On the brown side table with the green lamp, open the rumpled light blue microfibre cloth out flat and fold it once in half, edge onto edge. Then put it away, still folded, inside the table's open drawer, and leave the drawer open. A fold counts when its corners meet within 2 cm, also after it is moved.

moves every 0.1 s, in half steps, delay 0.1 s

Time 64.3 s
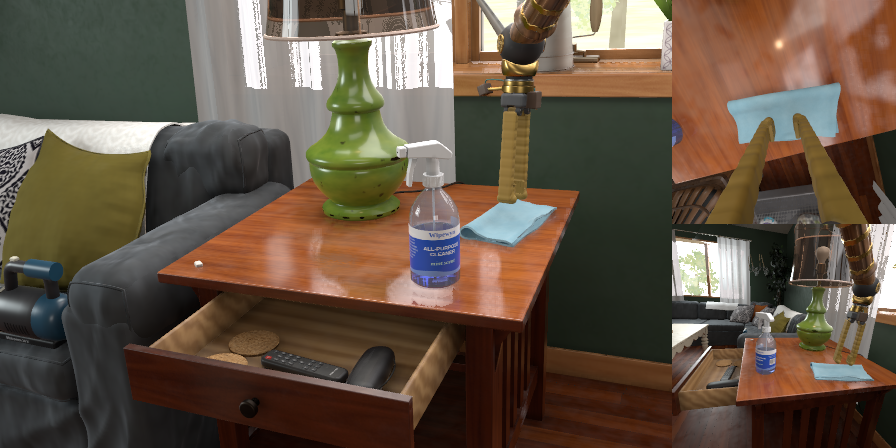C519 R591620632494599490559512580038

R490502485504500498500
R476504467509500495500
R461504443513500491500
R455504427516498487500
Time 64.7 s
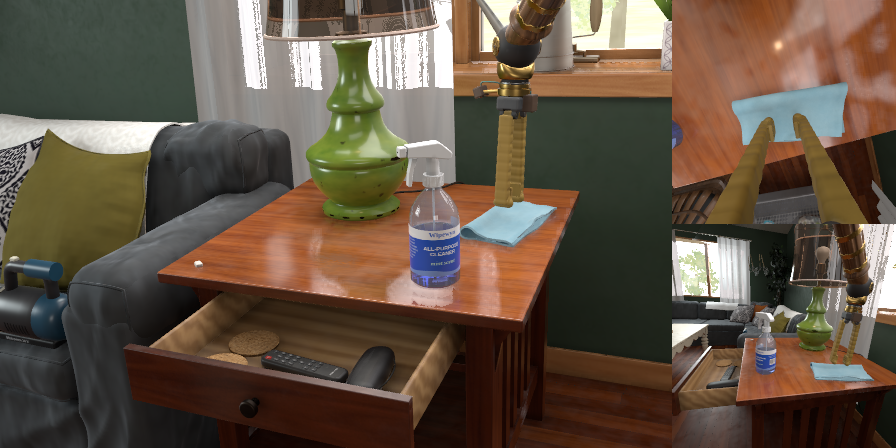C519 R586621625497600496559505580038

R447506420518498486500
R450510422518498486500
R459520438513500491500
R471530458508500494500
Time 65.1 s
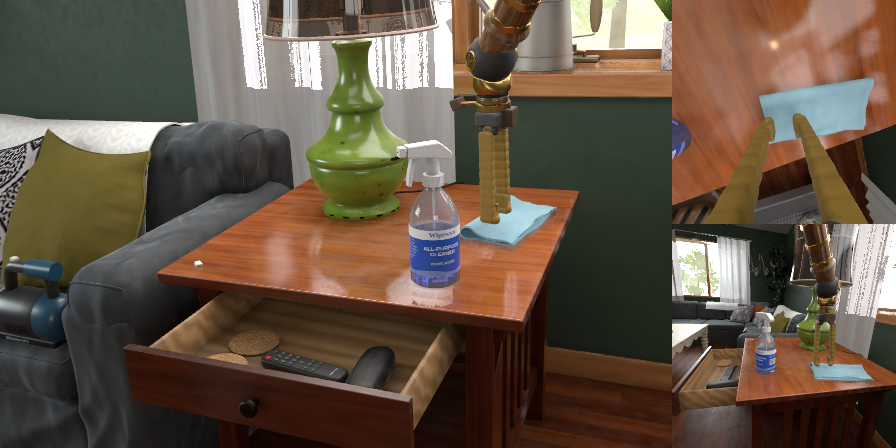C519 R576624610506599509558489581038

R486538478
R495536491
R501532497
R499522498
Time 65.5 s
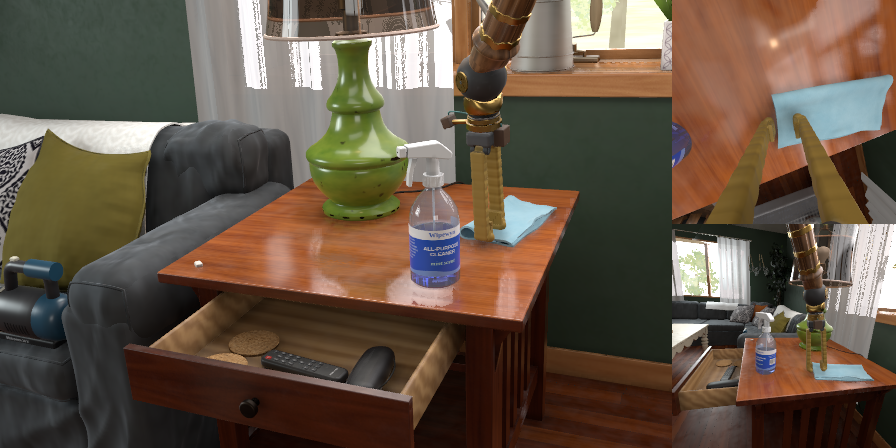C519 R574631607507599510558487581038

R500510500
hold
R500504500500500500462
hold
hold
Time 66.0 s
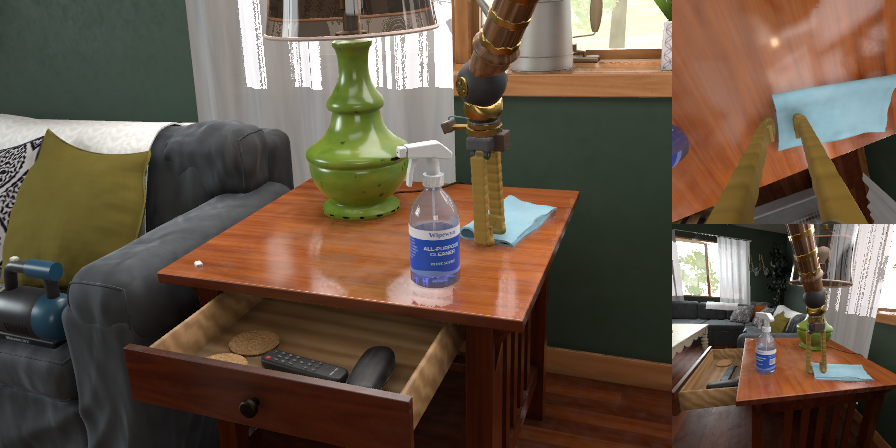C519 R574632607507599510558488581038

hold
hold
hold
hold
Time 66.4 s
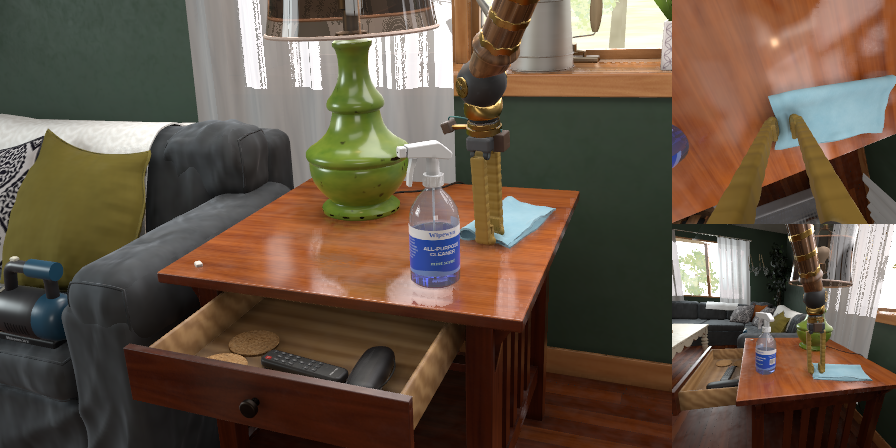C519 R574632607507599510558488581015

hold
hold
hold
hold
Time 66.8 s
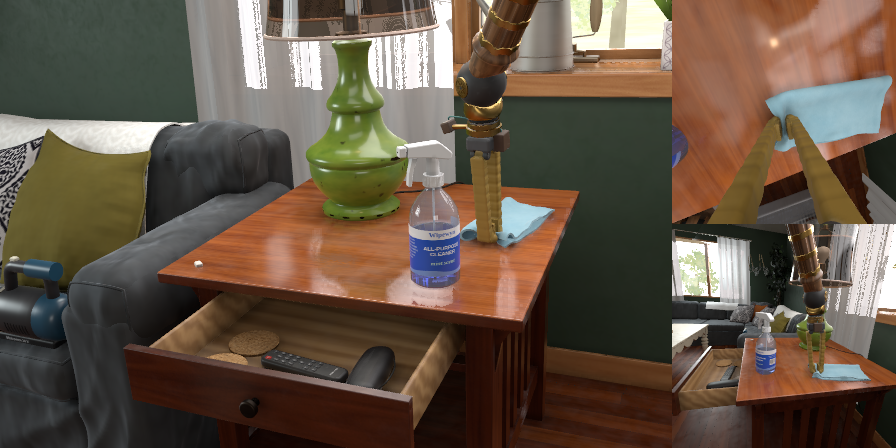C519 R574632607508599510558487581007

hold
R502484499496500502500
R504462503492500506500
R505432506487500509500
R505412509485500510500
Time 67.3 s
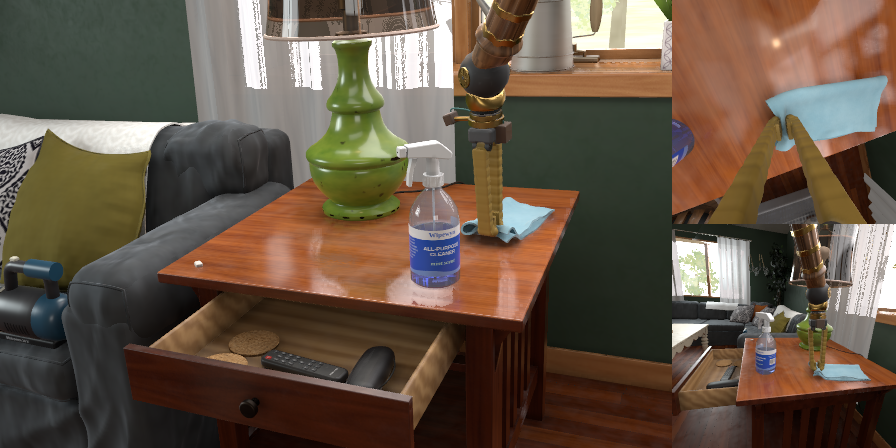C519 R575622607503600504558495581007

R505402509489500508500
R507400510
R507400510
R505402506
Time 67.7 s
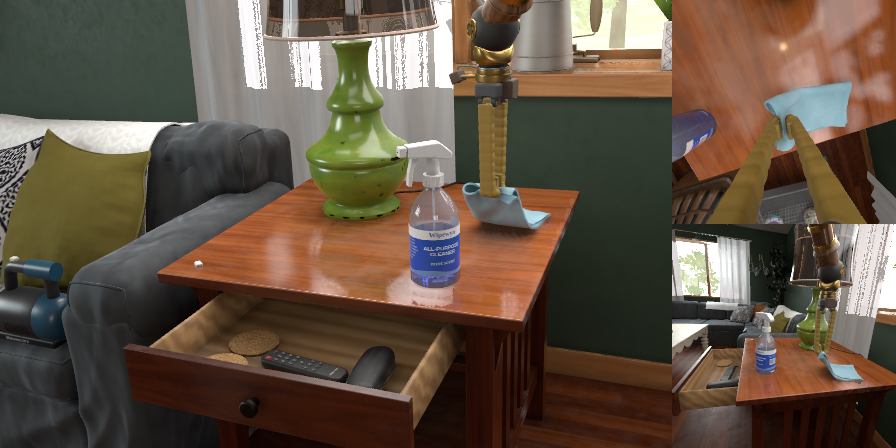C519 R576604609500600501558499581007

R503400501498504501500
R502400495498510501500
R500404487500514500500
R499410480499516498500
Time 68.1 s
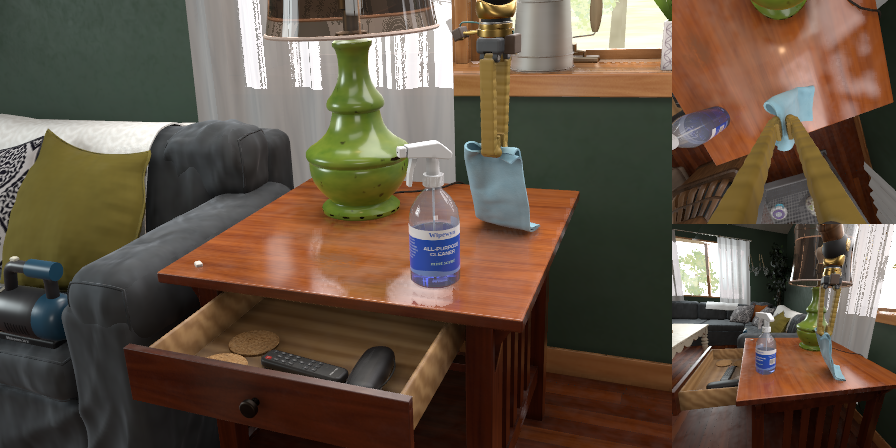C519 R576582608500600501563500578007

R498430483497514499500
R499450489498510501500
R501478493
R501492497500502500500
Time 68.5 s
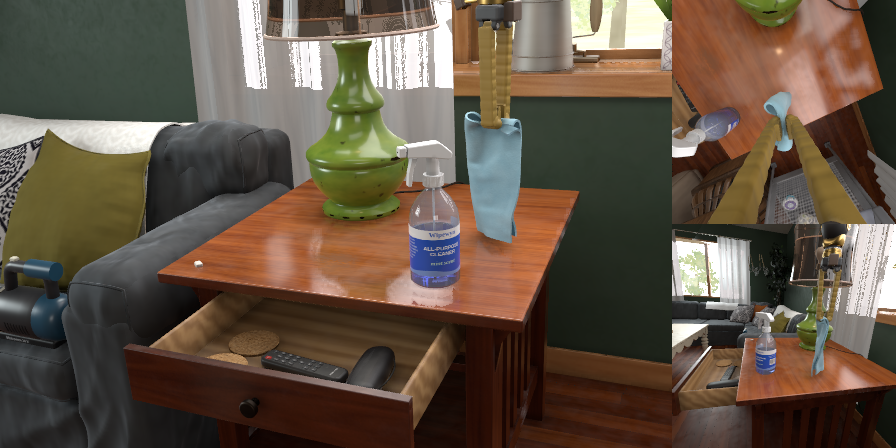C519 R576571606500600500569500573007

hold
hold
hold
hold
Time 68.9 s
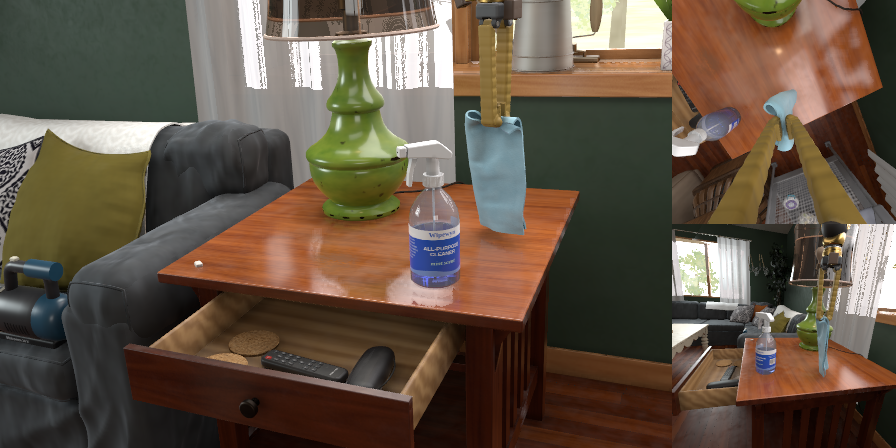C519 R576571605500600500569500573007

hold
hold
hold
hold
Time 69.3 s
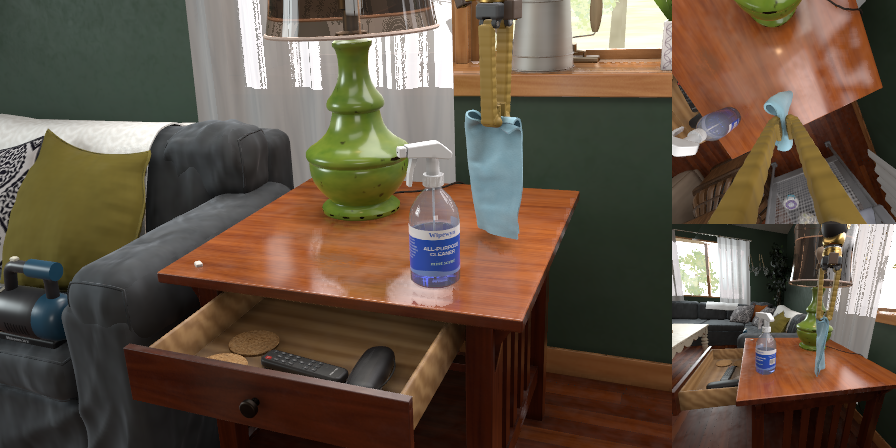C519 R576571605500600500569500573007

hold
hold
hold
hold
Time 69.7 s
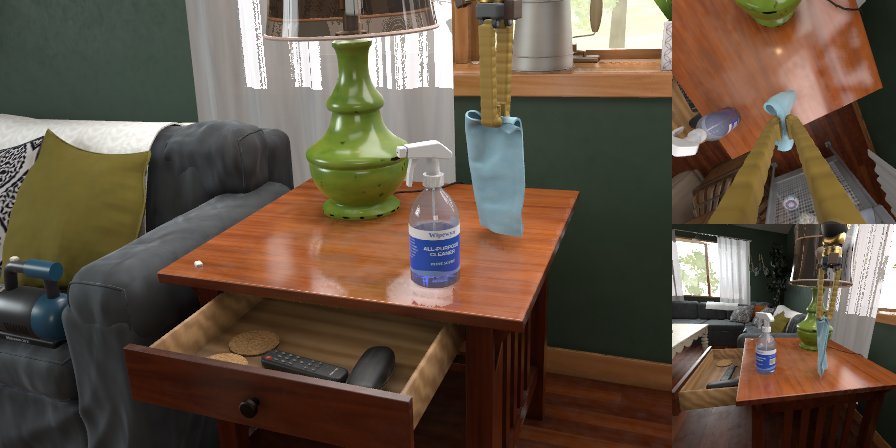C519 R576571605500600500569500573007

hold
hold
hold
hold
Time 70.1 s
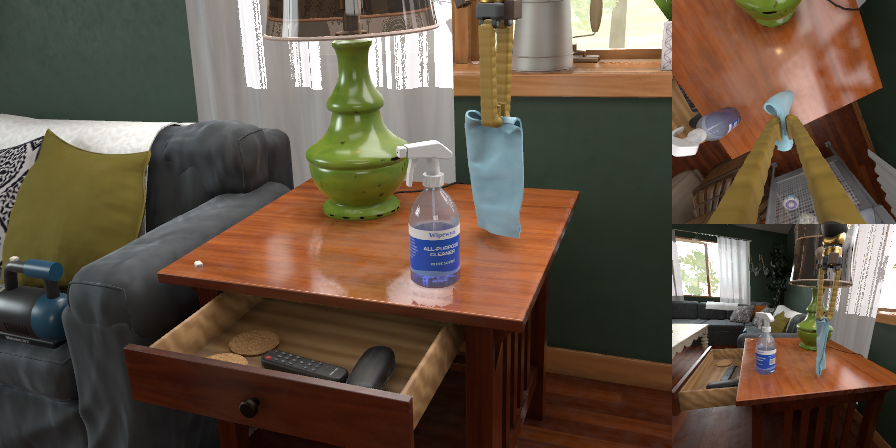C519 R576571605500600500569500573007

hold
hold
hold
hold
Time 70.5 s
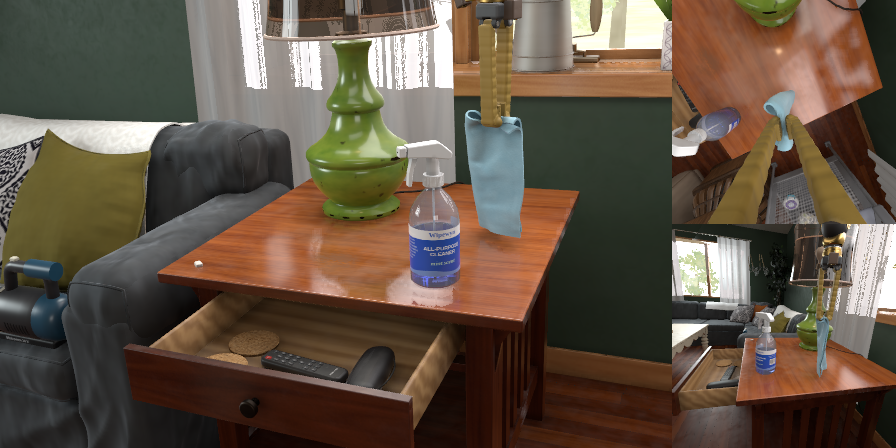C519 R576571605500600500569500573007

hold
hold
hold
hold
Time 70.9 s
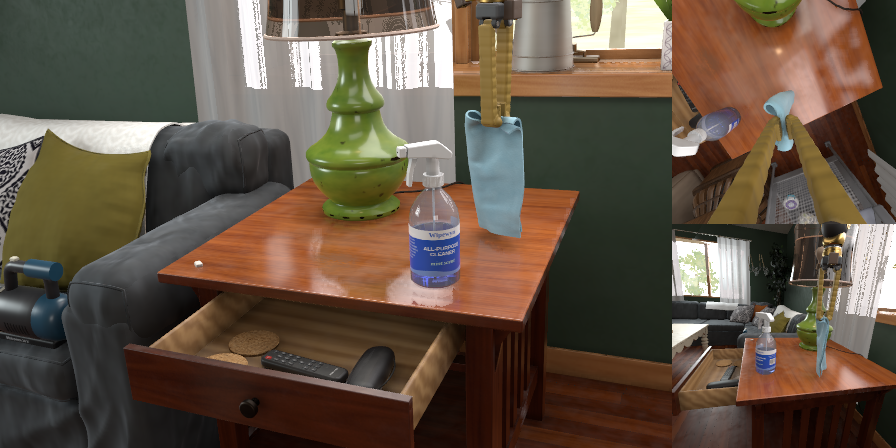C519 R576571605500600500569500573007

hold
hold
hold
hold
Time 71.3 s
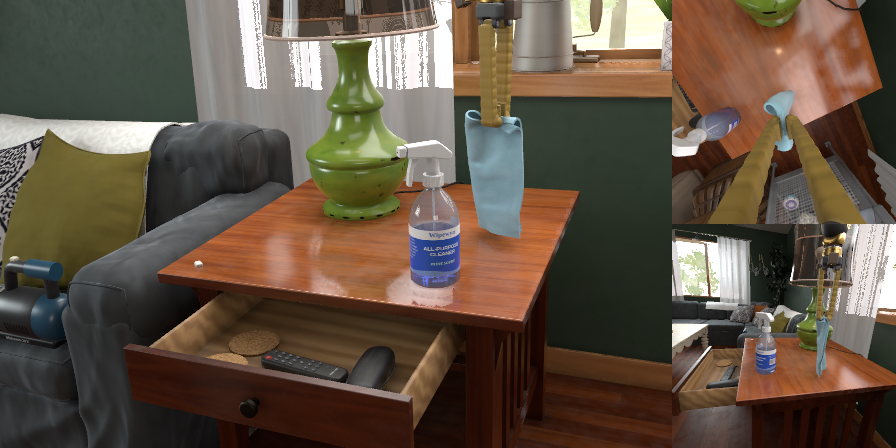C519 R576571605500600500569500573007

hold
hold
R501498481500506500511
R506498463500510500531
R509498452500512500500
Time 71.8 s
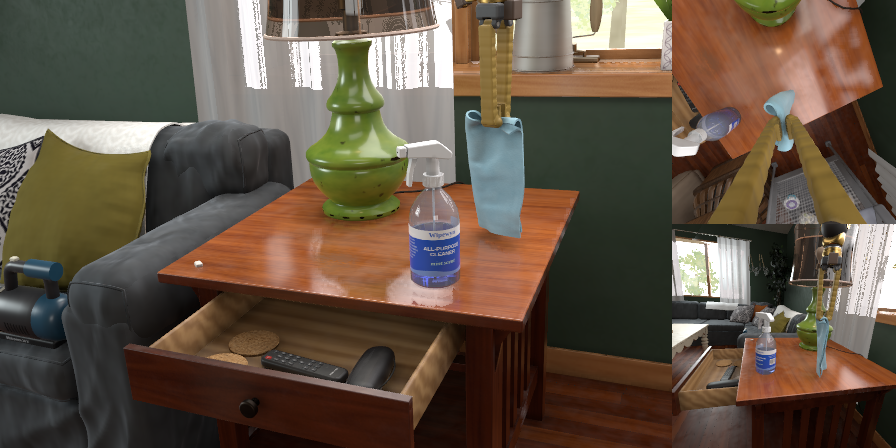C519 R576571603500600500571500571007

R510500445500514500500
R509498430500518500500
R507500415500522500500
R505498402498524501500
